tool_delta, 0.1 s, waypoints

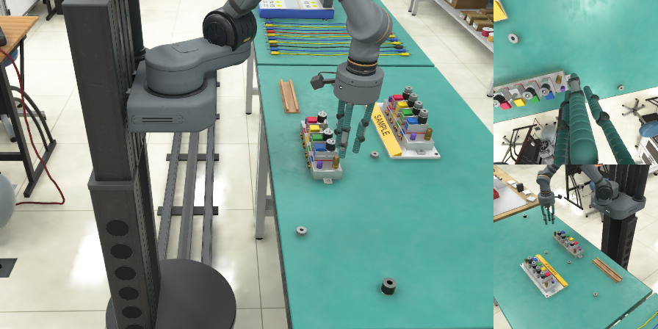R 252 637 970, -2 100 0, 54 1 -84, 35. Base. Camera 759, 2 58 81, 100 -3 0

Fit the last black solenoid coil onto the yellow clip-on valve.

R452604519499502501500 B500500500
